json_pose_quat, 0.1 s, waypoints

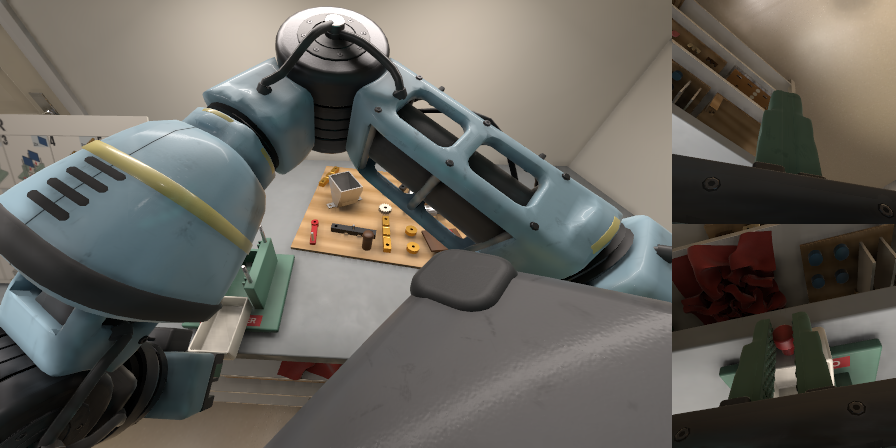R 369 23 36, 21 -21 -95, 70 72 0, 14. L 374 362 247, 0 0 -100, 26 97 0, 0. Base. Head -42 44. Camera 191 -55 387, 54 -48 -69, -67 -75 0
{"right": {"position": [0.369, 0.023, 0.036], "rotation": [0.139, 0.373, 0.916, -0.059], "gripper": 0.014}, "left": {"position": [0.374, 0.362, 0.247], "rotation": [0.001, -0.131, -0.991, 0.001], "gripper": 0.000}, "base": [0.000, 0.000, 0.000], "head": [-0.730, 0.767]}

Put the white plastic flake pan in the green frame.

{"right": {"position": [0.378, 0.014, 0.036], "rotation": [0.141, 0.375, 0.915, -0.057], "gripper": 0.000}, "left": {"position": [0.375, 0.361, 0.248]}, "head": [-0.737, 0.767]}
